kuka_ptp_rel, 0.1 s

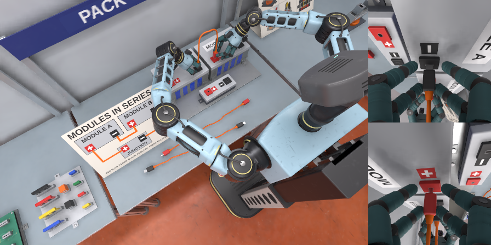R joints 91 45 -94 87 -64 54 43, 573 -95 168, 18 62 -77, -98 21 -6, 32, tips 19 -24 131, 19 24 131, -19 15 130, -19 -15 130. L joints 95 28 -98 66 -52 67 28, 580 47 171, -3 -59 -81, 100 -3 -1, 32, tips 19 24 131, 19 -24 131, -19 -16 130, -19 15 130. Torso joints 712. Base. Camera 45 411 1012, 34 -17 -92, -56 -83 -6

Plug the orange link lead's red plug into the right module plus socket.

R: PTP_REL {A1 -0.09, A2 -0.29, A3 -0.10, A4 -0.39, A5 -0.04, A6 0.13, A7 -0.05}
R: GRIP(32.5)
L: PTP_REL {A1 -0.25, A2 -0.24, A3 -0.01, A4 -0.38, A5 -0.01, A6 -0.05, A7 -0.20}
L: GRIP(32.8)
